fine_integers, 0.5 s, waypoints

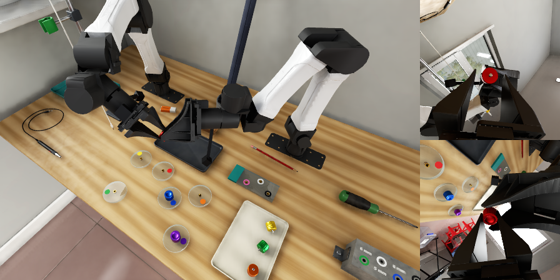R 355 -13 180, -10 78 -62, -77 33 54, 24. L 353 -2 177, 64 -76 10, 60 58 54, 48. Camera 618 312 634, -53 -35 -77, -54 84 -1
35481,-1294,18025,-11658,23065,11866,2371,35284,-204,17669,9772,11000,-2384,4778

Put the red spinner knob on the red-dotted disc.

35851,-3173,19172,-11636,23179,11717,1371,34650,1232,15989,9944,10999,-2396,3914
